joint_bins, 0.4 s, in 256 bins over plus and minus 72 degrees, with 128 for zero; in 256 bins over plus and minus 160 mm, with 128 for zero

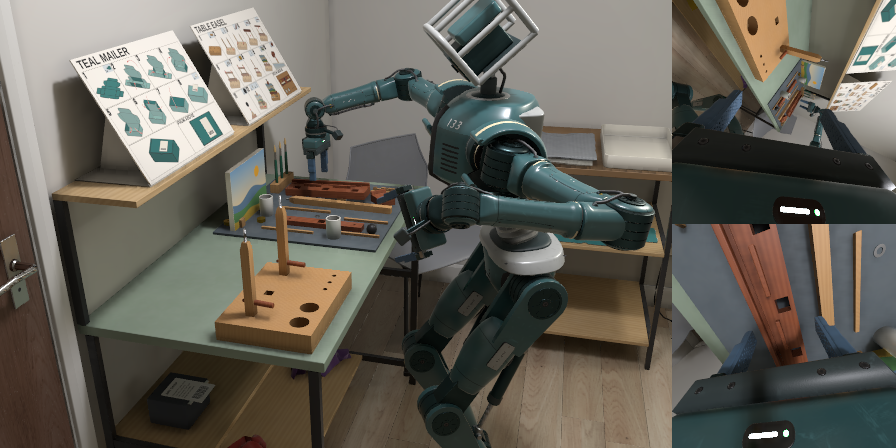R joints 109 80 -122 83 -83 79 -152, 410 -537 89, -3 3 -100, 45 89 1, 82. L joints 99 119 -89 122 -37 66 -154, 309 357 273, 44 -75 -49, 24 -43 87, 110. Torso joints 372. Base. Camera 509 1629 835, -6 -92 -39, -100 8 -3

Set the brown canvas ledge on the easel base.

127 127 128 125 128 128 122 190 128 128 128 128 128 128 128 255 128 128 128 128
